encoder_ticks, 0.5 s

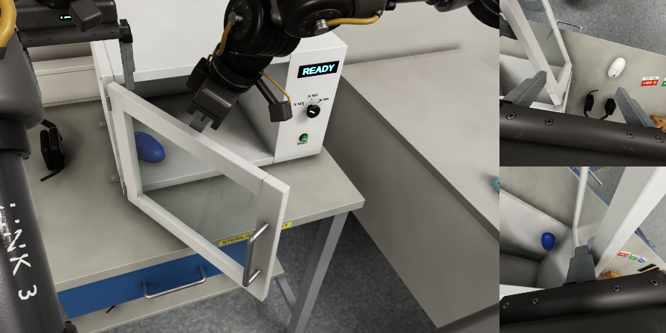R joints 125 3 -106 90 -53 19 135, 552 75 1054, 26 35 -90, -80 60 0, 0. L joints 137 6 -140 66 -76 59 135, 595 217 1131, 0 0 -100, 0 100 0, 110. Torso joints 634. Camera 72 207 1450, 66 -32 -68, -37 -93 8
3474,2077,837,3076,1450,2261,3579,0,3611,2122,458,2796,1179,2719,3580,110,634

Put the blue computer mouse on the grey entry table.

3482,2004,846,3037,1438,2247,3657,0,3611,2122,458,2796,1179,2719,3580,110,634
